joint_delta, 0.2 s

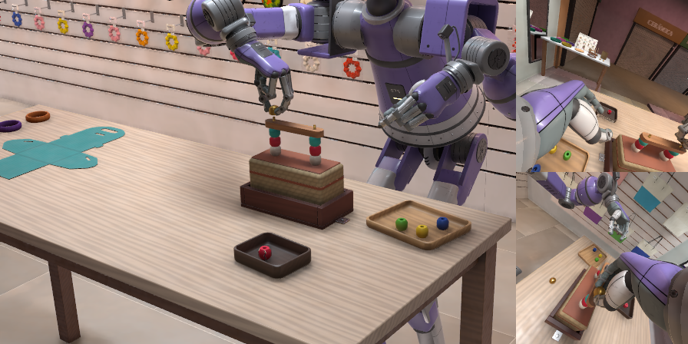R joints 128 25 -75 78 114 -78 -38, 541 6 217, 0 0 -100, -5 100 0, 14, tips 15 33 124, 24 62 125, 7 63 125, -10 43 56. L joints 47 56 16 125 73 -70 69, 512 261 226, 30 -76 -57, -93 -37 0, 22, tips 15 -21 124, 15 -73 125, 6 -43 74, -10 -40 66. Torso joints 325. Base. Camera 1856 1077 736, -71 -60 -36, -63 77 -5

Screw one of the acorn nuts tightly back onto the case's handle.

R495502499504496504500486t502512496i499493497m500493497r500500500 Lt500500500i500501500m500500500r500500500 B500500500
